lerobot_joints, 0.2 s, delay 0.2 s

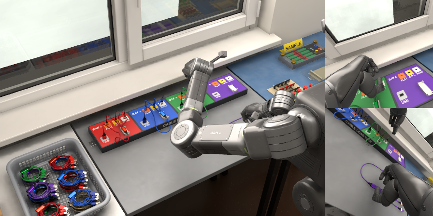R joints 17 4 -51 123 -17 -103 44, 356 1 32, 0 0 -100, 100 1 0, 12, tips 18 28 106, 17 66 108, 7 44 74, -10 40 66, -21 39 60. L joints 58 23 -53 83 35 -56 54, 639 43 107, 12 -41 -90, -99 1 -14, 6, tips 17 -32 106, 18 -63 108, 6 -44 74, -10 -40 66, -21 -39 60. Torso joints 243. Base. Camera -456 890 1160, 64 -39 -67, -52 -86 0
{"right_j1.pos": 16.8, "right_j2.pos": 3.8, "right_j3.pos": -50.7, "right_j4.pos": 123.1, "right_j5.pos": -17.1, "right_j6.pos": -102.9, "right_j7.pos": 44.4, "right_grip.pos": 13, "right_thumb_x.pos": 17.8, "right_thumb_y.pos": 27.6, "right_thumb_z.pos": 106.1, "right_index_x.pos": 17.4, "right_index_y.pos": 65.8, "right_index_z.pos": 107.8, "right_middle_x.pos": 6.6, "right_middle_y.pos": 44.0, "right_middle_z.pos": 74.4, "right_ring_x.pos": -9.7, "right_ring_y.pos": 40.1, "right_ring_z.pos": 65.8, "right_little_x.pos": -21.1, "right_little_y.pos": 39.3, "right_little_z.pos": 59.8, "left_j1.pos": 58.2, "left_j2.pos": 22.7, "left_j3.pos": -53.2, "left_j4.pos": 83.1, "left_j5.pos": 35.4, "left_j6.pos": -55.7, "left_j7.pos": 54.4, "left_grip.pos": 6, "left_thumb_x.pos": 17.2, "left_thumb_y.pos": -32.2, "left_thumb_z.pos": 106.3, "left_index_x.pos": 17.9, "left_index_y.pos": -62.7, "left_index_z.pos": 107.6, "left_middle_x.pos": 6.3, "left_middle_y.pos": -43.6, "left_middle_z.pos": 74.4, "left_ring_x.pos": -9.6, "left_ring_y.pos": -40.5, "left_ring_z.pos": 65.8, "left_little_x.pos": -21.1, "left_little_y.pos": -38.8, "left_little_z.pos": 60.0, "t1.pos": 243.3, "forward.pos": 0.0, "left.pos": 0.0, "turn_left.pos": 0.0}

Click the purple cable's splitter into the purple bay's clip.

{"right_j1.pos": 14.3, "right_j2.pos": 6.3, "right_j3.pos": -51.7, "right_j4.pos": 118.9, "right_j5.pos": -17.7, "right_j6.pos": -96.2, "right_j7.pos": 47.8, "right_grip.pos": 13, "right_thumb_x.pos": 17.9, "right_thumb_y.pos": 27.1, "right_thumb_z.pos": 106.5, "right_index_x.pos": 17.3, "right_index_y.pos": 65.2, "right_index_z.pos": 107.8, "right_middle_x.pos": 6.5, "right_middle_y.pos": 43.3, "right_middle_z.pos": 73.9, "right_ring_x.pos": -9.8, "right_ring_y.pos": 40.1, "right_ring_z.pos": 65.5, "right_little_x.pos": -21.6, "right_little_y.pos": 39.4, "right_little_z.pos": 59.2, "left_j1.pos": 58.3, "left_j2.pos": 22.8, "left_j3.pos": -53.2, "left_j4.pos": 83.1, "left_j5.pos": 35.4, "left_j6.pos": -55.7, "left_j7.pos": 54.4, "left_grip.pos": 7, "left_thumb_x.pos": 16.9, "left_thumb_y.pos": -31.8, "left_thumb_z.pos": 106.3, "left_index_x.pos": 17.9, "left_index_y.pos": -62.6, "left_index_z.pos": 107.5, "left_middle_x.pos": 6.3, "left_middle_y.pos": -43.7, "left_middle_z.pos": 73.8, "left_ring_x.pos": -9.7, "left_ring_y.pos": -40.5, "left_ring_z.pos": 65.2, "left_little_x.pos": -20.9, "left_little_y.pos": -38.8, "left_little_z.pos": 60.0, "t1.pos": 243.0, "forward.pos": 0.0, "left.pos": 0.0, "turn_left.pos": 0.0}
